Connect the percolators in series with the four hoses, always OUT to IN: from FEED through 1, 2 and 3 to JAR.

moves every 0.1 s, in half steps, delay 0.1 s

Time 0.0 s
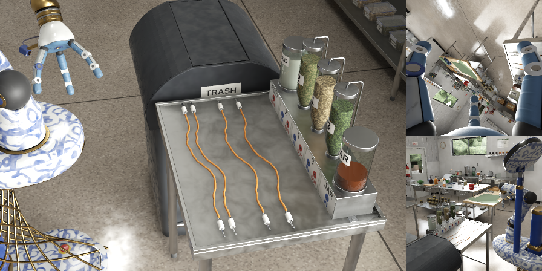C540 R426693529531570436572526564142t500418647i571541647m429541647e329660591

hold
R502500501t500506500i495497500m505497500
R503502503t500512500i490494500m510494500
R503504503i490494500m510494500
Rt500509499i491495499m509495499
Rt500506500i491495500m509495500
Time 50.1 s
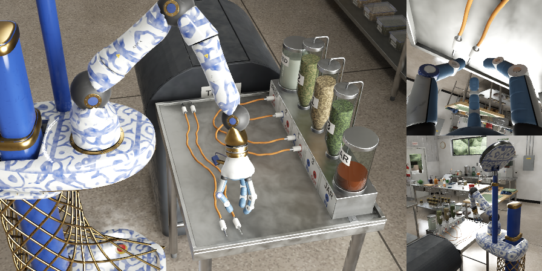C540 R533788521509591459598500521036t500474647i523513647m477513647e488671584

R493544496499486498500
R495542497500492500500t500503500i498499500m503498500
R498530501t500506500i496498500m505497500
R500516500i496498500
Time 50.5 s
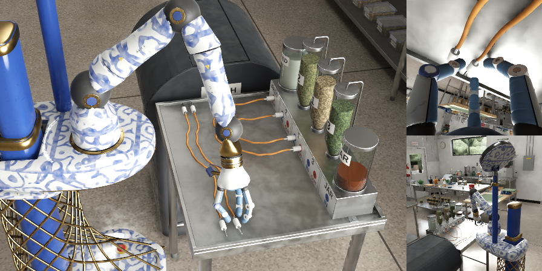C540 R532797520512591459596500529034t500476647i522512646m478512647e491674581

R498512501t500506500i497498501m505497500
R499512498t500506500i499498502m505497500
R499512498t500505500i500498502m505497500
R499514498t500506500i501499503m505497500
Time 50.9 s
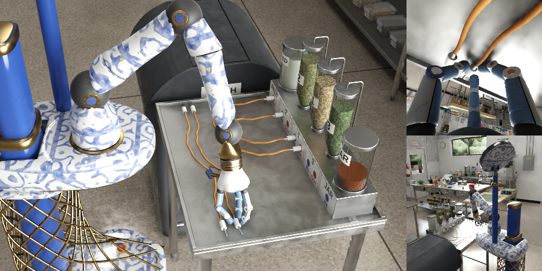C540 R532799521513591460596500529017t500483647i511508644m484510647e493676581

Rt500500499i503500503m501499499
Rt500515493i488491493m519488488
Rt500528482i473482478m535479471
Rt500537473i465477463m541475457
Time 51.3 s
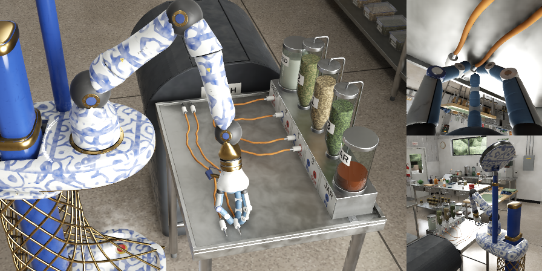C540 R532800521512591459596500529010t500485646i508508644m490509645e493676581

Ri468478465m534475462
Rt500535475m532475464
hold
R507500502501498498500
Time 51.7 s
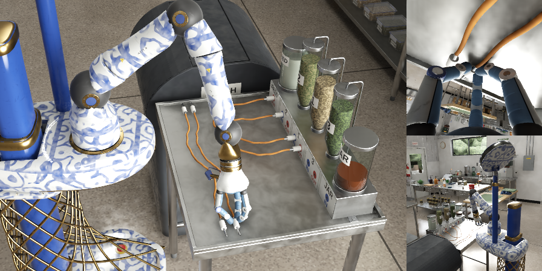C540 R531800520512591459596500529006t500486645i506507643m496509643e493677581

R510482508501494498500
R512462513500484500500
R516454521500472500500t500531479i472480472m527477470
R522460529500466500500t500526485i477483480m522480479
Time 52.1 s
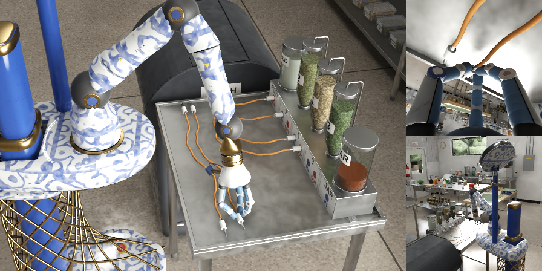C540 R534795523516591461593500537006t500486645i506507643m497510643e491673581

R526472536500462500500
R530482542502462499500
R530492544502462499500t500527484
R529496544500462500500
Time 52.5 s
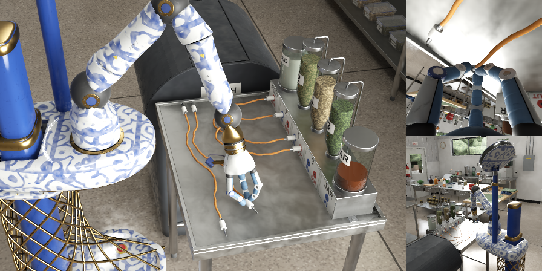C540 R540789531526591467579500561006t500486646i506507643m496509643e484667579

R529498546500462500500
R529498544502462499500
R530498542502462499500
R530496544502462499500
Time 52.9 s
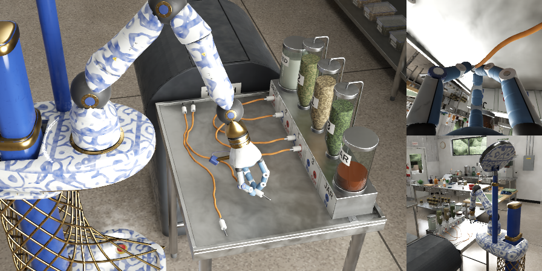C540 R546789541534591475558500581006t500486646i506507643m496510643e483665576

R531496545502462499500
R530498544502462499500
R532500543502462499500
R534500543502462499500t500528482i475482477m524479476
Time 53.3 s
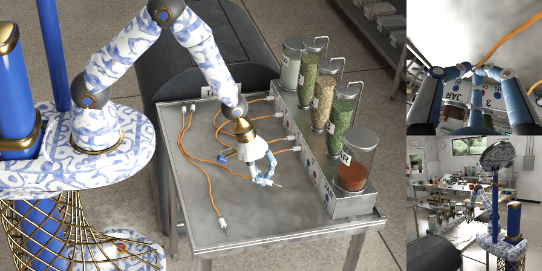C540 R553788551539591486533500594006t500486646i506507643m496510643e482665570

R534502541500462500500t500531479i472481473m527477471
R537506538502460499500t500534475i469479468m530475466
R539510537502462499500
R540512533502462499500
